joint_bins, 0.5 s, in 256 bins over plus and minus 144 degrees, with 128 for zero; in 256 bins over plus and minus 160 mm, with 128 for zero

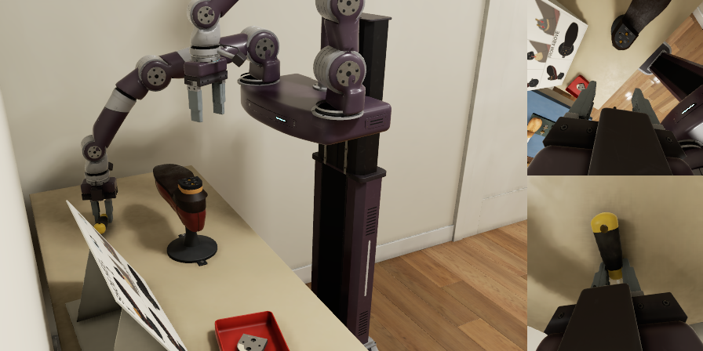R joints 10 97 -7 54 0 37 -74, 557 -275 27, -1 0 -100, 90 -43 -1, 26. L joints -16 2 20 108 0 50 -52, 378 100 421, 0 1 -100, -93 -37 0, 66. Torso joints 838. Base. Camera 919 1213 795, -48 -78 -40, -85 53 -1

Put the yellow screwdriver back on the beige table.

128 130 128 125 128 129 128 1 128 128 128 128 128 128 128 179 128 128 128 128
